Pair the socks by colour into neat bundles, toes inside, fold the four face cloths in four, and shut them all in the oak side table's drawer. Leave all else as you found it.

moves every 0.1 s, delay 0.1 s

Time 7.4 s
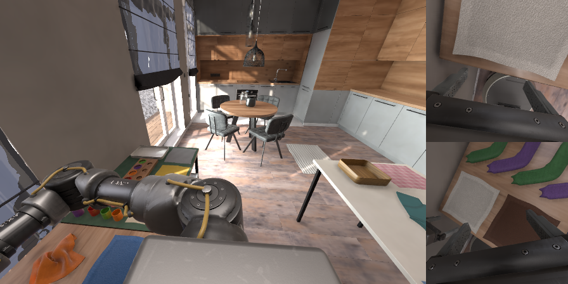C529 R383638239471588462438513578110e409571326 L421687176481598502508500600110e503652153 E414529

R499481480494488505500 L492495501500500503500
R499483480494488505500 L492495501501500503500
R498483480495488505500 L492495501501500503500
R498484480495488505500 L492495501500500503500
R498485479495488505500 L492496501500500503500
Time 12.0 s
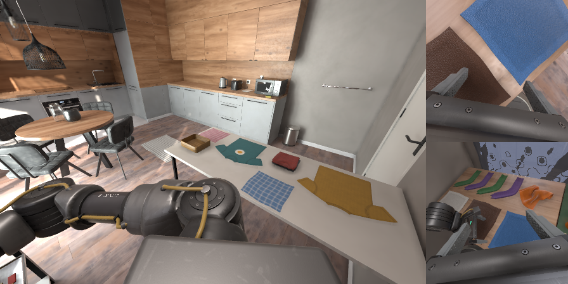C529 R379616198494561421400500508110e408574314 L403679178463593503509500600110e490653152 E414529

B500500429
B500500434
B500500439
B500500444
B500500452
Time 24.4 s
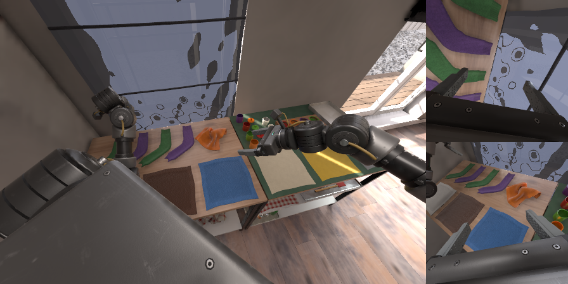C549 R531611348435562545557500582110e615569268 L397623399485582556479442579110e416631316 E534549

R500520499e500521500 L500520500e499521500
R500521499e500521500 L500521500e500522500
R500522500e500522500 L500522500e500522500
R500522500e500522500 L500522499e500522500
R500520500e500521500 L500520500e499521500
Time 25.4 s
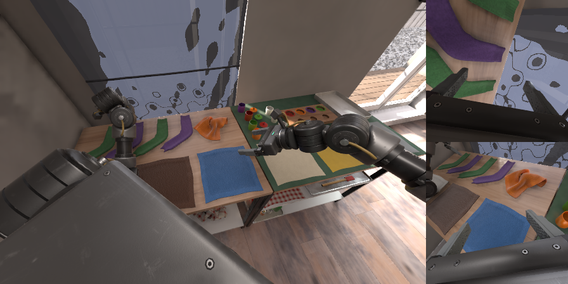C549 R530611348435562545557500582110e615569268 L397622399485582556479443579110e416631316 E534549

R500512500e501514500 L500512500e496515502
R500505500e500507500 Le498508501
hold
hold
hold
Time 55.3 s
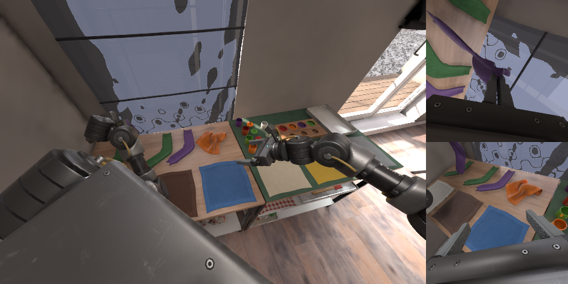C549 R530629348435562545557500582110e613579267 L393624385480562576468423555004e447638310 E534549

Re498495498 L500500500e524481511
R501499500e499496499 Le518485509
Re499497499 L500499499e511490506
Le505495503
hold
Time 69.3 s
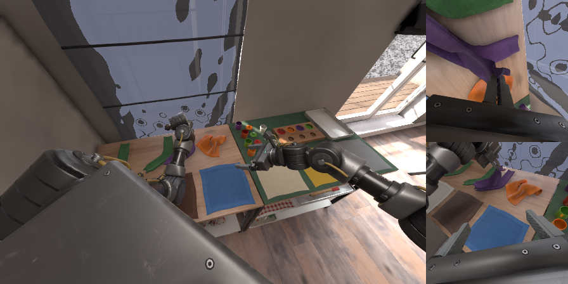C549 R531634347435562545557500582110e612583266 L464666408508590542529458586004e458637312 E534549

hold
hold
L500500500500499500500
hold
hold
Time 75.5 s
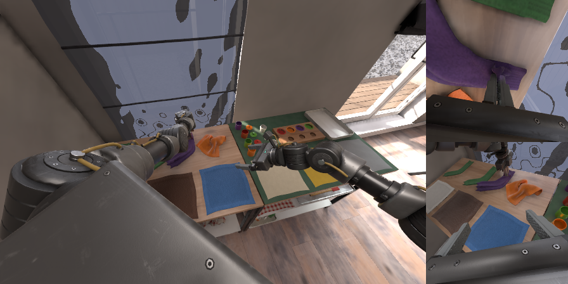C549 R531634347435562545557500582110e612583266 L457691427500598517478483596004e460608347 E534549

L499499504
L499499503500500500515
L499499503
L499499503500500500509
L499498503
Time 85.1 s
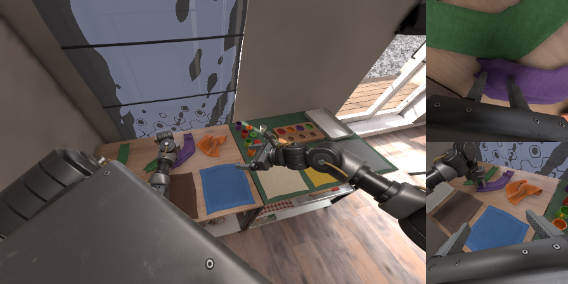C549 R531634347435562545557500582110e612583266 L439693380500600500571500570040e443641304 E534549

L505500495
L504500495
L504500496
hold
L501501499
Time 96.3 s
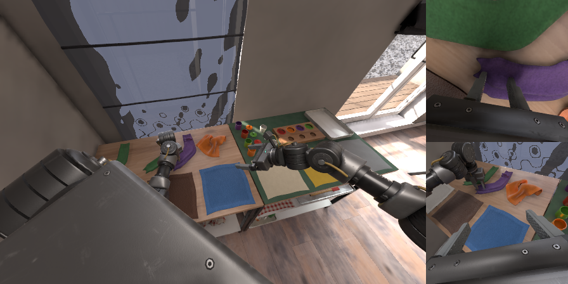C549 R531634347435562545557500582110e612583266 L442692378498600501574501568043e442642301 E534549

L500491500504514502500
L500495501503516501505
L500498501503517500500
L501498501503518500505
L501499500502519500500
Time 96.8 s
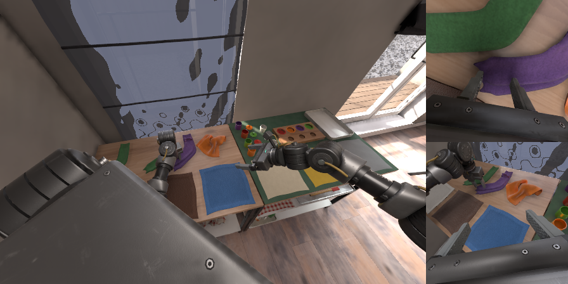C549 R531634347435562545557500582110e612583266 L442689378498600507589499546058e442643297 E534549

L501500500502519500504
L500499501503518500500
L501499501503518500505
L501499501502518500500
L501500500502518500505
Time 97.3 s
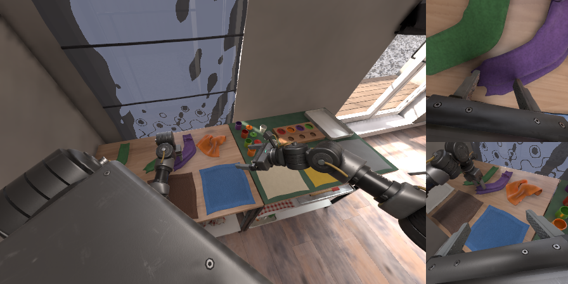C549 R531634347435562545557500582110e612583266 L442688379501599512599498514067e446644295 E534549

L501500500502518500500
L501500500503518500505
L501499501503518500500
L501499500503519500505
L501499501502519500500
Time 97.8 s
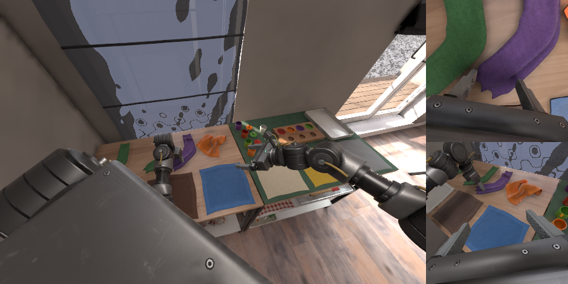C549 R531634347435562545557500582110e612583266 L443688379505599515598498481082e451644294 E534549

L501500500502518500504
L501500500502518500500
L501499500503518500504
L501499500502515500500
L501500500502513500500
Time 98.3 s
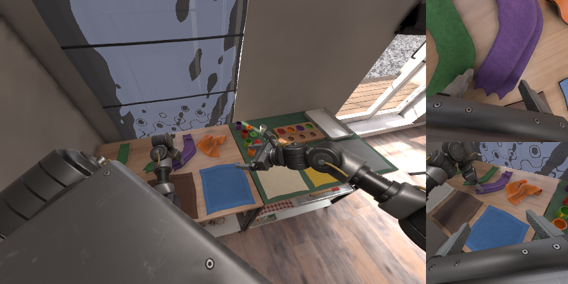C549 R531634347435562545557500582110e612583266 L443688379511598517587499450090e456643295 E534549

L500500500501510501500
L500500500501507501500
hold
hold
L503502501500500499504
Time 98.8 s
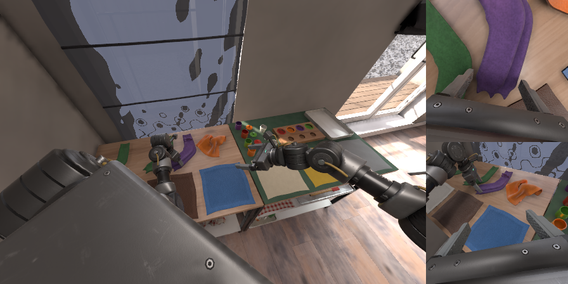C549 R531634347435562545557500582110e612583266 L443688379512598517580501440090e457643295 E534549

L505505501500500499506
L505508501
L502510501
L501510500
L500508500
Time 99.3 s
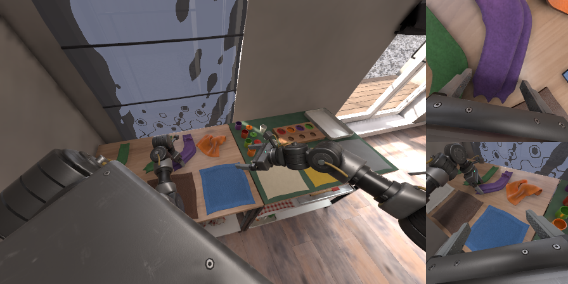C549 R531634347435562545557500582110e612583266 L445692380513598517580500440096e457643295 E534549

L500505500
hold
hold
hold
L500499500500500500493
hold
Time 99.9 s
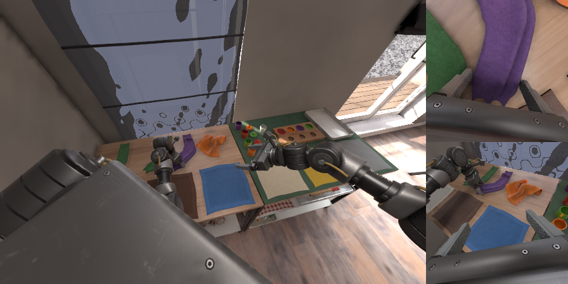C549 R531634347435562545557500582110e612583266 L445693379513598517580500440096e457643295 E534549

hold
hold
L500500500500501500494
hold
hold
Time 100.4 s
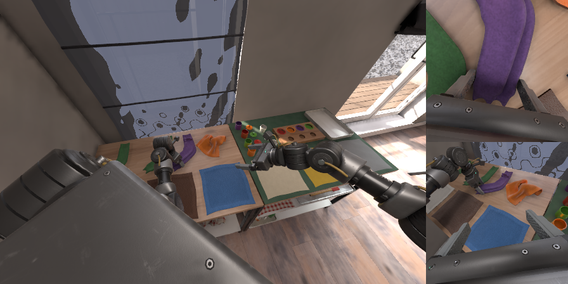C549 R531634347435562545557500582110e612583266 L445693380513598517579500439083e457643295 E534549

hold
L500500500500499500494
hold
L500500500500500500500
hold
L500500500500500500494
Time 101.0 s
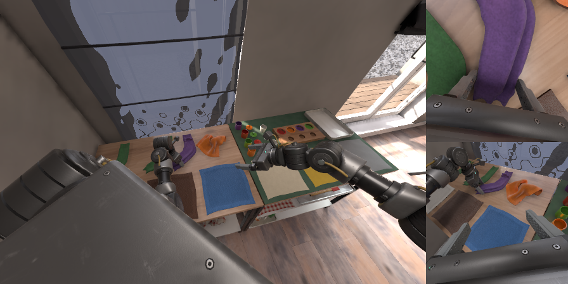C549 R531634347435562545557500582110e612583266 L445693380513598517580500439077e457643295 E534549

hold
hold
hold
L500499499500500500493
hold
hold
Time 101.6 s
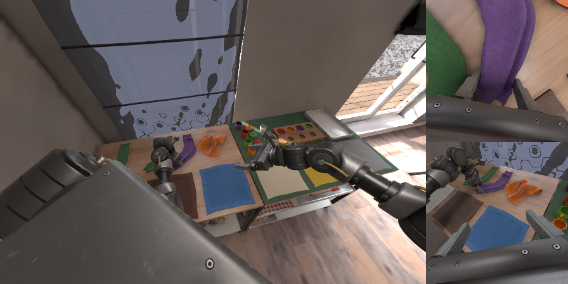C549 R531634347435562545557500582110e612583266 L445693379513598517580500440064e457643295 E534549

hold
L500500500500500500494
hold
hold
L500500500
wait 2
L500498500500500500510
L500496500
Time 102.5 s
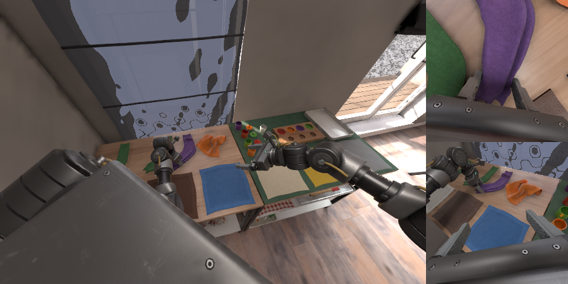C549 R531634347435562545557500582110e612583266 L445693379513598517580500440058e457643295 E534549

L500491500
L500488499
L499486499
L498487498499500501500
L498491498499495500500
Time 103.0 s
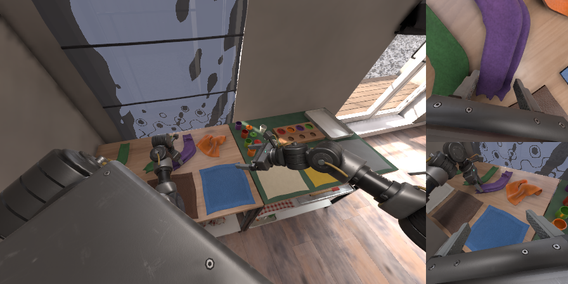C549 R531634347435562545557500582110e612583266 L445687379513598517580500440068e458643296 E534549

L498497498498489500496
L498500499497485500500
L498500499497483500494
L498500499498483499500
L498500498498483499497
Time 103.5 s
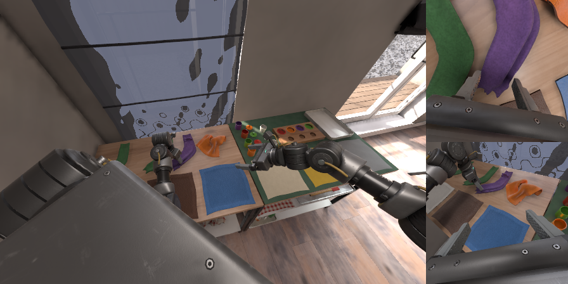C549 R531634347435562545557500582110e612583266 L444687378509598515592498461062e454643295 E534549

L498500499497483500500
L499500499497482500500
L498500499497483500500
L498500498498483499496
L498500499498483500500
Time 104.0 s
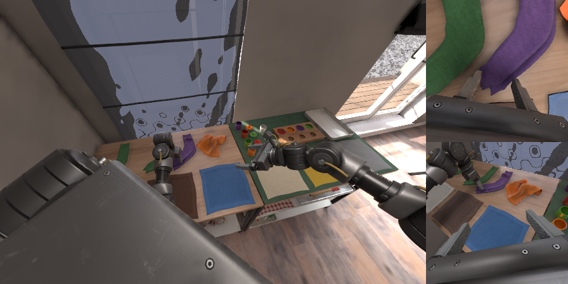C549 R531634347435562545557500582110e612583266 L443687378505599513600496491055e450644295 E534549

L499500499498483500497
L499500499497483500500
L499500498497483499500
L498500499497482499500
L499501499497483499496
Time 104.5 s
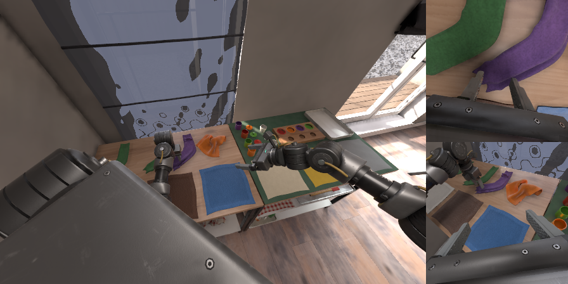C549 R531634347435562545557500582110e612583266 L442687377502600509597496523052e446644296 E534549

L499501499498483500500
L499500499498483500500
L499500498497483500500
L499500498497483500495
L499500499497483500500
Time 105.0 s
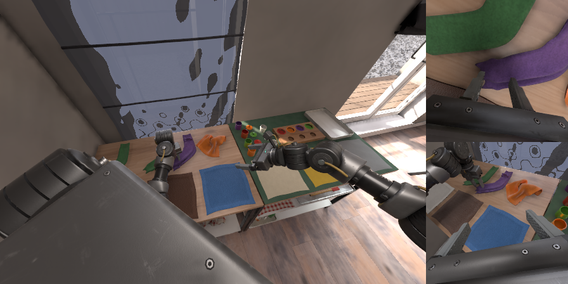C549 R531634347435562545557500582110e612583266 L442687377500600505586497551043e443643298 E534549

L499500499498482499500
L500501499498483499500
L500501499497483500496
L500502500498486500500
L500503500499489500500
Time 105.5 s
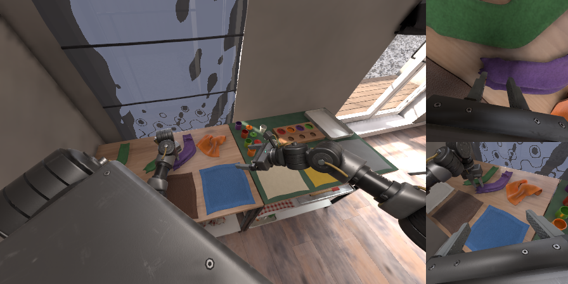C549 R531634347435562545557500582110e612583266 L441688376500600501567500574039e441642300 E534549

L500507499
L500510500
L500510500
L500506500500500500500
L500503500
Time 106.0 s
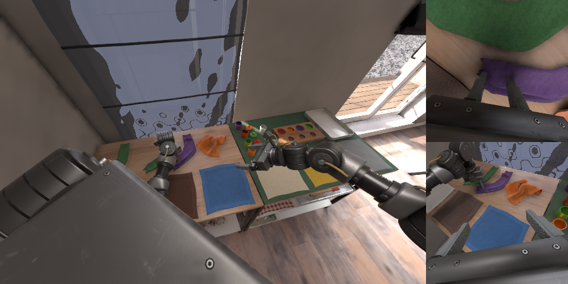C549 R531634347435562545557500582110e612583266 L441692376500600500564500577039e442642300 E534549

hold
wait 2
L500500500
L500501500
hold
hold
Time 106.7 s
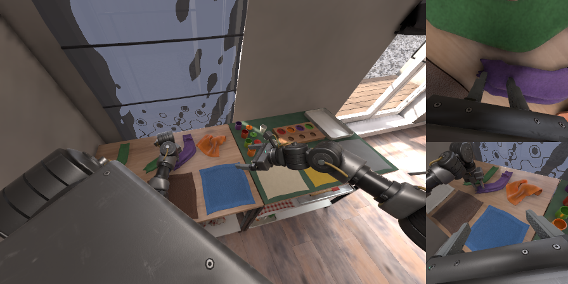C549 R531634347435562545557500582110e612583266 L441692376500600500564500577039e442642300 E534549

hold
L500501500
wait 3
L500501499
hold
L500501500
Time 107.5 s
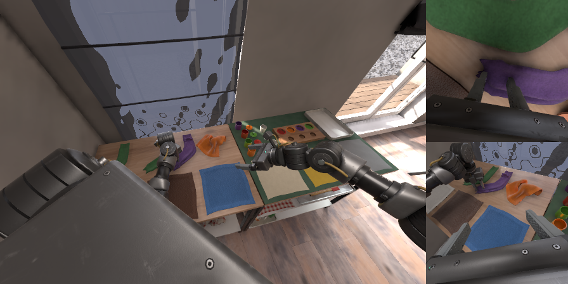C549 R531634347435562545557500582110e612583266 L441693376500600500564500577039e443642300 E534549

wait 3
L500501500
hold
hold
L500501499
hold
hold
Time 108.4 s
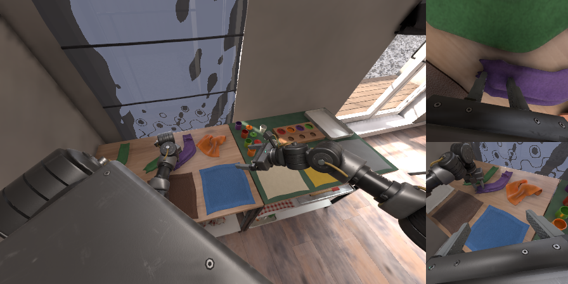C549 R531634347435562545557500582110e612583266 L441693376500600500564500577039e443642300 E534549

hold
L500500500500500500490
L500500500500500500490
L500500500499500500490
hold
L500500500500500500504
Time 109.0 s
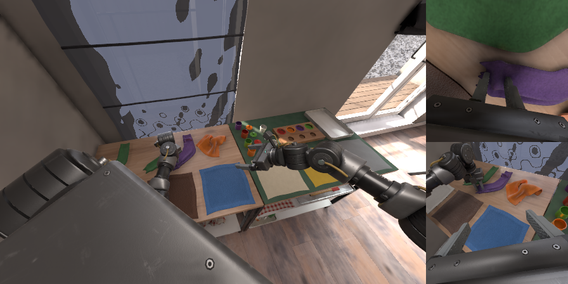C549 R531634347435562545557500582110e612583266 L441693376500600500564500577029e443642300 E534549

L500501500500500500496
hold
hold
hold
L500500500500500500492
hold
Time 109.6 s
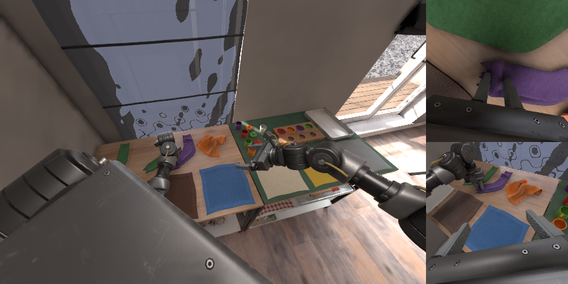C549 R531634347435562545557500582110e612583266 L441693376500600500564500577019e443642300 E534549

hold
L500501499500500500491
L500501500500500500491
L500500500500500500495
hold
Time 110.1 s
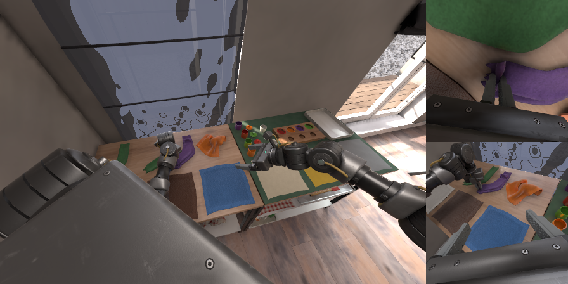C549 R531634348435562545557500582110e612583266 L441693376500600500564500577008e443642300 E534549

hold
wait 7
L500499500
L501496501500499500500
L501493502500498500500
L502490503500498500500
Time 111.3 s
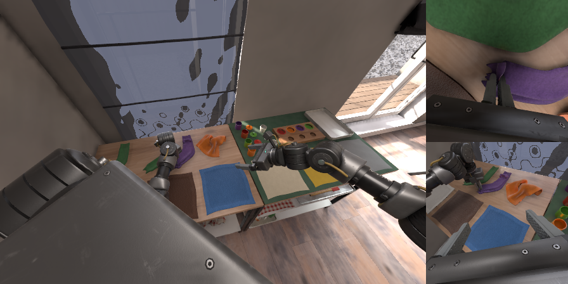C549 R531634347435562545557500582110e612583266 L441692377500600500563500578005e442642301 E534549

L503488505500497500500
L504486506500497500500
L504487506500497500500
L504488507500497500500
L504489508500496501500
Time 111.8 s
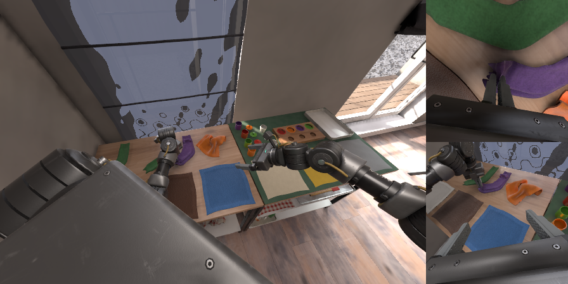C549 R531634347435562545557500582110e612583266 L443686379500600500559500581005e441641304 E534549

L505489509499495501500
L506491509498495501500
L507491510498495501500
L507491511498495501500
L508492511498495501500
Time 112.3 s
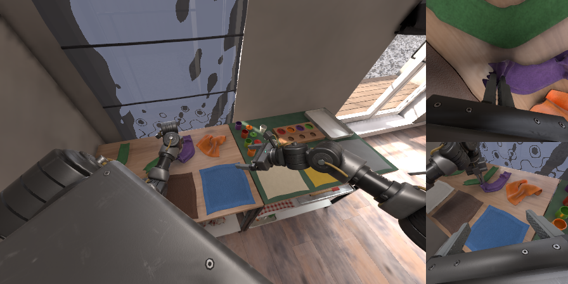C549 R531634347435562545557500582110e612583266 L446681384498600498552503585005e440638311 E534549

L507494512498495501500
L507495512498495501500
L507497512498495501500
L508500512497494501500
L507501513497494502500
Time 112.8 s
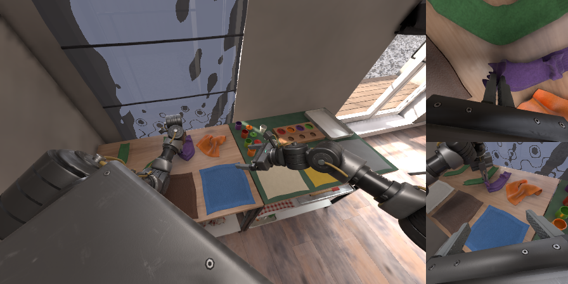C549 R531634347435562545557500582110e612583266 L450679390497600493545507589005e443633320 E534549

L507502513497494502500
L507504513498494502500
L507505513498493501500
L506505512498493501500
L506505511497494501500
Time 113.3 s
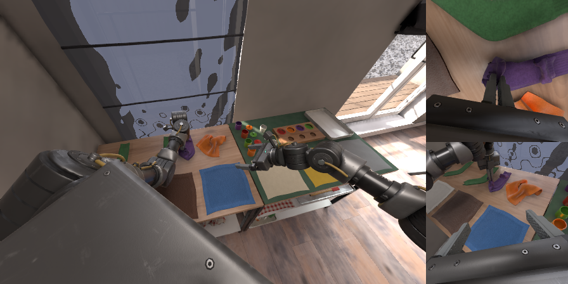C549 R531634347435562545557500582110e612583266 L453681397495599488534513593005e448627329 E534549

L505507510497494502500
L504508509497494502500
L504509508497494501500
L504510507498494501500
L503511506498495501500
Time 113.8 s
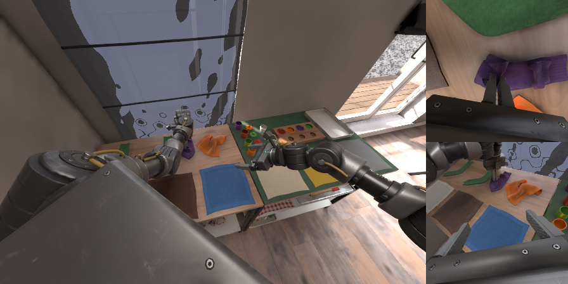C549 R531634347435562545557500582110e612583266 L456685402494598482523519595005e454620337 E534549

L502510505498496501500
L501507503498497501500
L501505502499498501500
hold
L500501500500499500500
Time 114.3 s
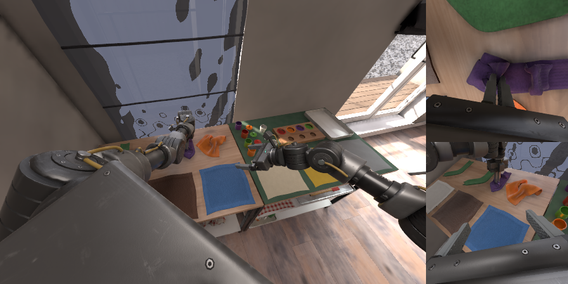C549 R531634347435562545557500582110e612583266 L457689403494597478518523596005e457614342 E534549

hold
hold
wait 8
L500500501502497500500
L500501502503494499500
L501502503504491499500
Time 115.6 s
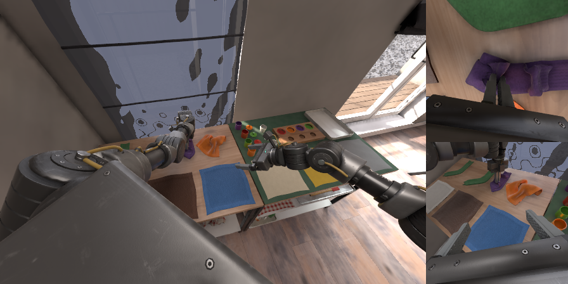C549 R531634347435562545557500582110e612583266 L457690404494598480515521597005e457615342 E534549

L501502505505490499500
L501501504505491500500
L500501503504493500500
L500500502502496500500
L500500501
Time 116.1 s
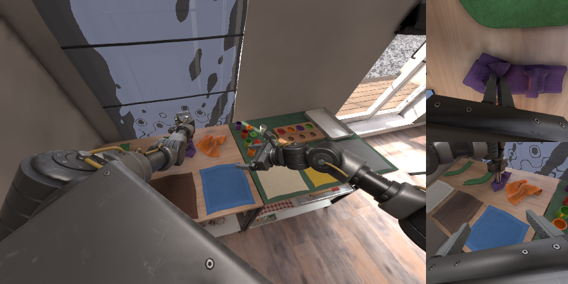C549 R531634347435562545557500582110e612583266 L457690406498599486501514599005e457617340 E534549

hold
hold
L500500503500499500510
L501499505500499499520
L500498509
